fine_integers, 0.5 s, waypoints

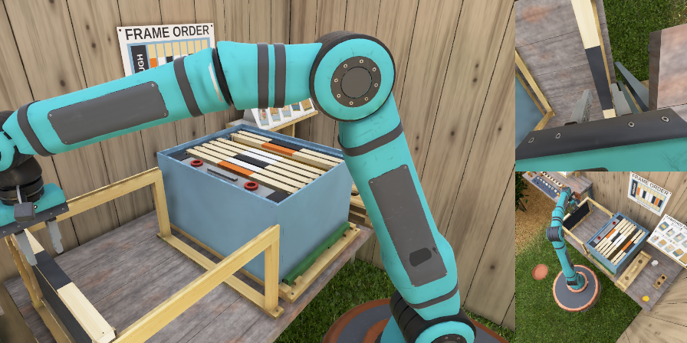R 709 458 311, 0 0 -100, 14 99 0, 35. Base. Camera 95 644 716, 50 -75 -44, -83 -55 -1
70855,45788,31113,-2130,-31332,39,3467,0,0,0

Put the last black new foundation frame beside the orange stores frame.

70651,45822,27847,-2129,-31349,-54,3467,3,7,4
